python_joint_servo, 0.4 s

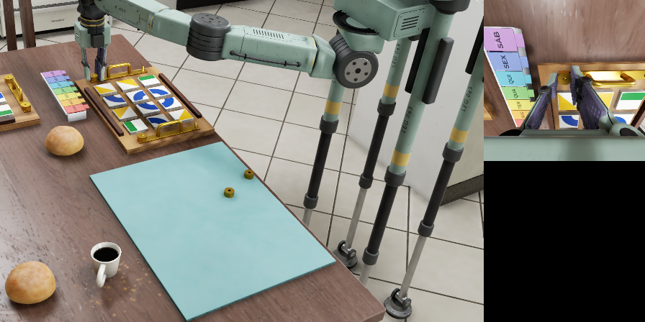R joints 24 96 95 48 82 91 23, 684 -510 45, 0 0 -100, -100 8 0, 21. Torso joints 574. Base. Camera 1369 1023 986, -51 -63 -59, -82 57 11
arm.servo_j([0.424, 1.684, 1.651, 0.832, 1.435, 1.586, 0.395])
arm.gripper.move(0.021)
torso.move(0.574)
base.move(0.000, 0.000, 0.000)

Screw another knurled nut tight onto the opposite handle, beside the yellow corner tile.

arm.servo_j([0.424, 1.674, 1.629, 0.830, 1.455, 1.595, 1.299])
arm.gripper.move(0.012)
